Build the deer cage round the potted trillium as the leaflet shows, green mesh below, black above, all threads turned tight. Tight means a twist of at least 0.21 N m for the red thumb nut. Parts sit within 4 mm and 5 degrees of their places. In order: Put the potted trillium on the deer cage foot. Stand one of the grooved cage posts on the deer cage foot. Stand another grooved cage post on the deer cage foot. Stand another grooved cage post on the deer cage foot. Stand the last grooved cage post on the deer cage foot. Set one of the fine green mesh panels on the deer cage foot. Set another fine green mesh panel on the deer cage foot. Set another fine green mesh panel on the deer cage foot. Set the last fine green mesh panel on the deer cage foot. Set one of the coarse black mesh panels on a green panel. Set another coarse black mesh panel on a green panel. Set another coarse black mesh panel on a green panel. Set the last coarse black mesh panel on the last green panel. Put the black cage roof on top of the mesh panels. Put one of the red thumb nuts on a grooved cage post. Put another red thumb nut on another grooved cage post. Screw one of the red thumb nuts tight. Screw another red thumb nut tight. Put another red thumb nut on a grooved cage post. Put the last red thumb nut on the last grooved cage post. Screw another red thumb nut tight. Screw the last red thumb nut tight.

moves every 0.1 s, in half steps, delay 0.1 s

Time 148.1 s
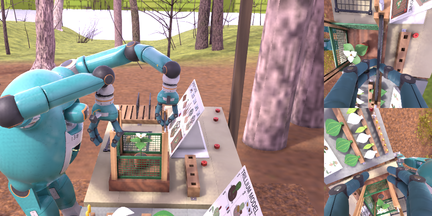C524 R455658533500600500406500533040t500471645i512528646m488528647e393613493 L507676613491600499600509500000t500510645i512492646m488492646e470618675

L500496500t500502500i500497500m500497500
L500478500t500503500i500496500m500496500
L500458502t500504500i500493500m500494500
L500454512t500505500i500495500
L501460528t500502500
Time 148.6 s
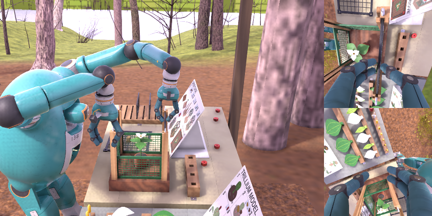C524 R455657533500600500406500533040t500471645i512528646m488528647e393613493 L507670613491600499600509500011t500515645i512487647m488487646e469616674

L504466562t500501500
L503470594
L503480614
L501490622
L501502624e473496599
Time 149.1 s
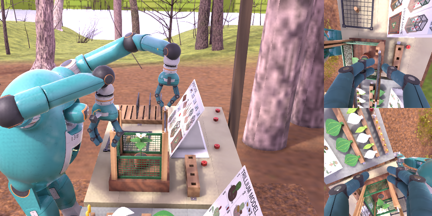C524 R455657533500600500406500533040t500471645i512528646m488528647e393613493 L507663636491600499600509500015t500517645i512485647m488485647e467611691

L501506622502500500500
L499510620
L499516620
L499520622
L499522620500502500500
